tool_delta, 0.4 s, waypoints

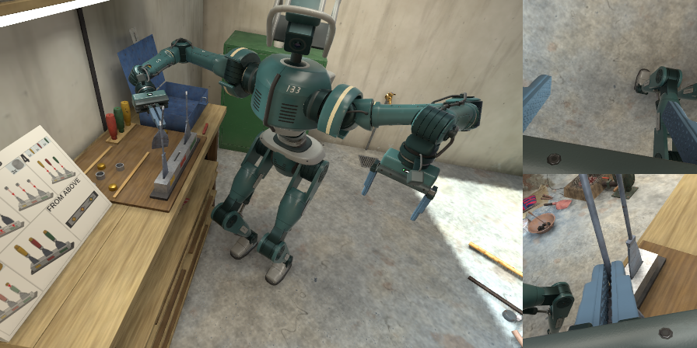R -273 517 882, 52 45 -73, -83 4 -56, 6. L 368 437 507, 0 100 0, -81 0 59, 110. Base. Camera 1481, 8 61 79, 99 -13 0

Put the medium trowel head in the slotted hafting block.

R519479494546519481494 L500500500 B500500500
